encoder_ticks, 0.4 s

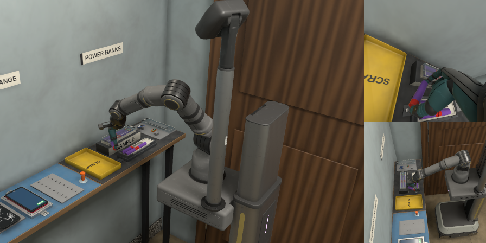R joints -75 34 -65 112 9 34 48, 483 85 75, -10 3 -99, 81 -58 -10, 40, tips 12 5 104, 12 76 105, 6 37 53. Torso joints 547. Base. Camera -626 1266 953, 49 -76 -43, -83 -56 5
1193,2438,1305,3324,2147,2433,2590,40,12,5,104,12,76,105,6,37,53,547,0,0,2048

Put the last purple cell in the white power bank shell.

1252,2525,1228,3314,2213,2575,2796,24,13,25,102,14,55,105,6,37,53,547,0,0,2048
